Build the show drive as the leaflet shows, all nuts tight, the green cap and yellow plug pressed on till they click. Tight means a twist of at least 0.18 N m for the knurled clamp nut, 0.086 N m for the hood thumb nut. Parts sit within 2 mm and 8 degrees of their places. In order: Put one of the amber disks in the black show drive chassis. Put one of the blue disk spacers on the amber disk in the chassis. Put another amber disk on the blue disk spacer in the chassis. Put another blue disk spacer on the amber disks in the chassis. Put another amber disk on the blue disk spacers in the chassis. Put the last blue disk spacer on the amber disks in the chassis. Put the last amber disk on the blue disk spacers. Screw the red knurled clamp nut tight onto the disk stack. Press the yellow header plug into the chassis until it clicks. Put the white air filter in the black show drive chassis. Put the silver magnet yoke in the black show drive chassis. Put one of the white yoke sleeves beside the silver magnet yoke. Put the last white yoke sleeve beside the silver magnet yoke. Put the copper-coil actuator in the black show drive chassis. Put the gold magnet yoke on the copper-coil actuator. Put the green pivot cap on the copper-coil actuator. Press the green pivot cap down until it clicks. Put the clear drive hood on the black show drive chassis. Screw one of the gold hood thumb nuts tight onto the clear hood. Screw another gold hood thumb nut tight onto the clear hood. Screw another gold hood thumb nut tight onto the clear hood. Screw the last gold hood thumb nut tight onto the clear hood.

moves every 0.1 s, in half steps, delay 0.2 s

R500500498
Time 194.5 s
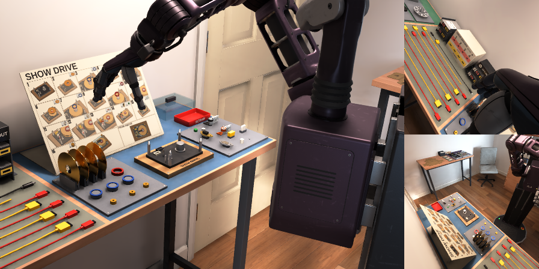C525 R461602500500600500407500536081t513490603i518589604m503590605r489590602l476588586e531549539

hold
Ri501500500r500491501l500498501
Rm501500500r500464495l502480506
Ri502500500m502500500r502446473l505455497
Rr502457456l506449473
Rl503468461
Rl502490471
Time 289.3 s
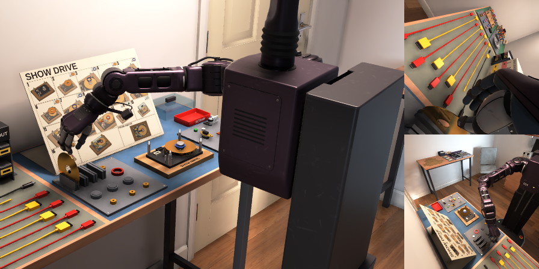C525 R424659559474594523433500425016t513525605i520554605m505554605r492533555l482533550e514615578

R492526504
R494524502
R494522502
hold
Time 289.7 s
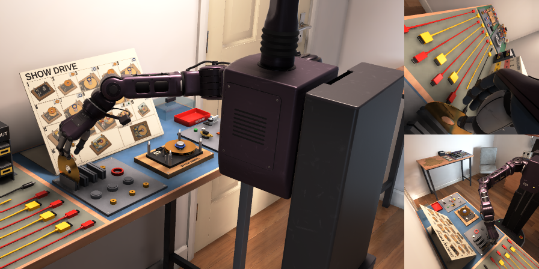C525 R422664561474594523433500425016t513525605i520554605m505554605r492534555l482533550e513617577

R500504498
hold
hold
hold
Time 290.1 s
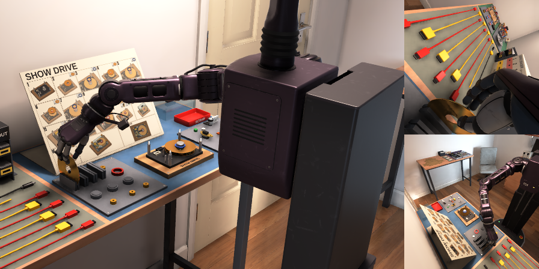C525 R421667561474594523433500425016t513525605i520554605m505554605r492533555l482533550e512618576

Rt500507499i500495500m500495500
hold
Rt500506500i500495500m500495500
Rt500504500i500495500m500495500
Rt500504500i500495500m500495500
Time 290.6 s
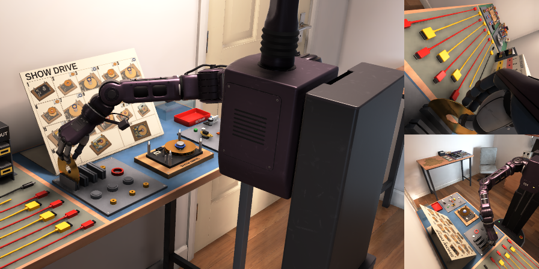C525 R421667561474594523433500425008t513530604i520550605m505550605r492534555l482533550e512618576

Rt500505500i500494500m500495500
Rt500504499i499497499m500498499
Rt502515493i498493496m499494496r500501498l500500498
R500500498t503525487i497489494m499489493r500500497
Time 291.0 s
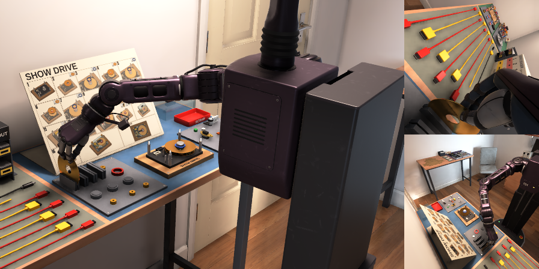C525 R421667561474594523433500425000t513533605i520545606m506545606r492533555l482533550e512618576

Rt504527485i497487494m499488493l501500498
Rm498488493r500500498l501500498
R500496496i495487494r500500498
R500482496m500488493r500500498l500500498
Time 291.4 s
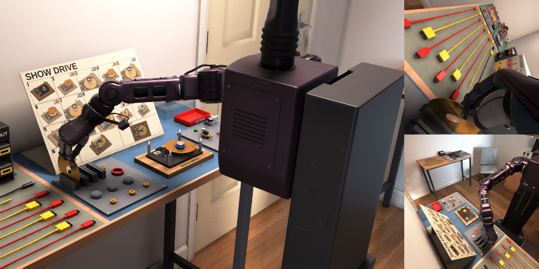C525 R421667561474594523433500425000t513536604i522544605m505544604r492534553l483533548e512618576

R500464498r500500498l500500498
R500452498
R500450498i498486493r500500498l500500498
R500458498
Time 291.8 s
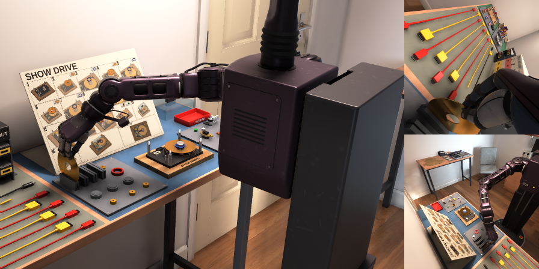C525 R421664561474594523433500425000t513536604i518544605m506544604r492534551l483533546e512617576

R500466498
R500480498t502526486i495488494r499501499l500501499
hold
Ri494490495m497487492r500501499
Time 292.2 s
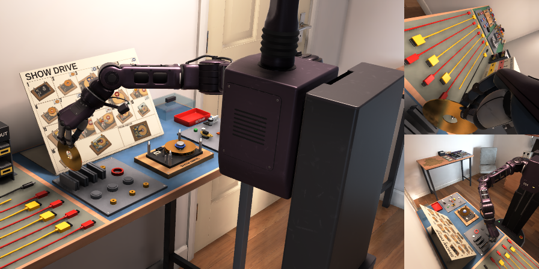C525 R421655561474594523433500425000t514536604i523542604m507545605r492534549l482533544e512613578

hold
hold
R528500510512488500500
R556504528526476500500i495488494r499501499l500501499e544488532
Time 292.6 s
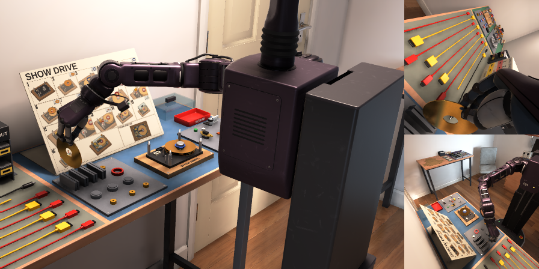C525 R421654561474594523433500425000t513536604i521543605m505545605r492535548l482534544e512612578

R582506544538466500500e566480544
R592506550544462500500
R596506552546460498500i501484493m500489494r500501499
R598508554546460498500
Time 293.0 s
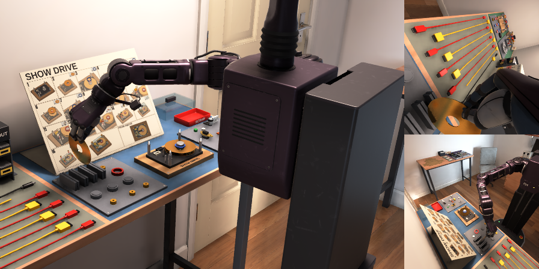C525 R430655567470589533444512418000t512537603i515545605m504544604r491535547l482535543e520610583

R598508554548460498500
R600508554548458500500t501525487
R600508556548458498500
R598510556546460498500t500525486i496486493
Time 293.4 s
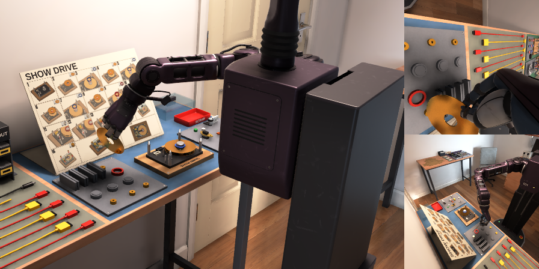C525 R449656579459576550468539414000t515536604i520545605m503543604r491536547l482535543e537608590

R598510556546460498500
R598510556546460500500
R598508556546460500500
R596508556546460500500
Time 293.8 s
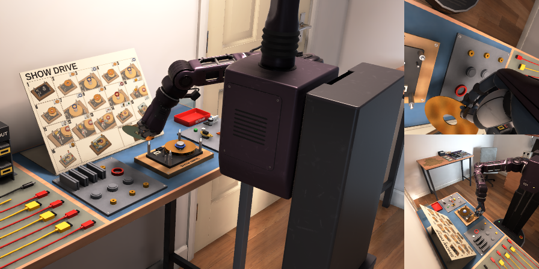C525 R471658592440555558494569428000t514536604i522544605m503544604r491536547l482535543e563604593

R598510558548460498500
R592512556546462498500
R574522544536470498500t499526486m501488493
R552536532526478500500
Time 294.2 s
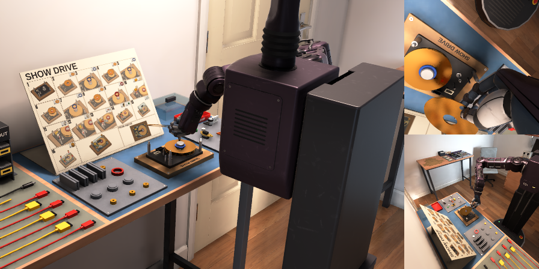C525 R488659603426539555509587451000t514536604i522543605m503544604r491536547l482535543e579601590

R526548516514488500500
R512554506506494500500
R502554500
R500548498
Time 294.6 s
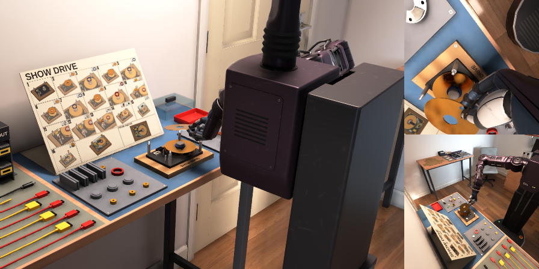C525 R500665610418529549516594471000t513536604i522543605m503544605r491536547l482535543e588600586

R498530498
hold
hold
hold
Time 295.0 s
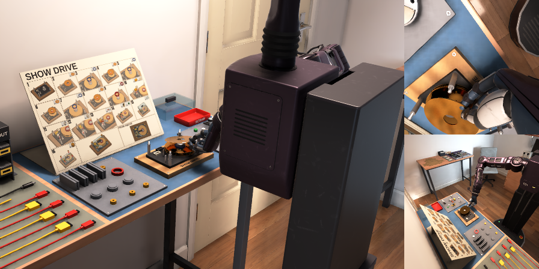C525 R500675610417528548516595472000t513536604i522543605m503544605r491536547l482535543e586603587

hold
Ri494486493
R500500500
hold
R498498500
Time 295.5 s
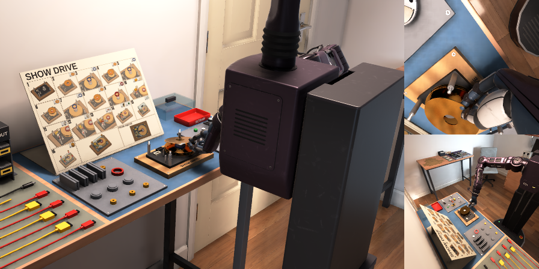C525 R500675610417528548516595472000t513536604i521544605m503544605r491536547l482535543e586603587

hold
hold
R500500498
R500502498506498496500
R500504500514496490500
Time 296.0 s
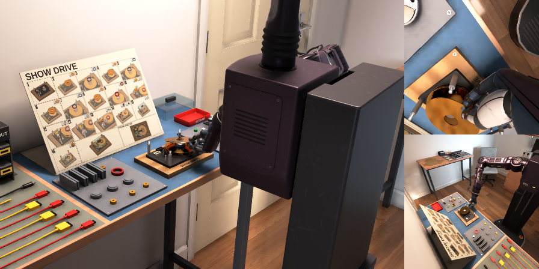C525 R500675611417528548516595472000t512536604i520544605m503544605r491536547l482535543e586603587

R498506500520496486500
R498506500520496486500
R498508498514496490500
R500508500508498494500t499525486m501487492
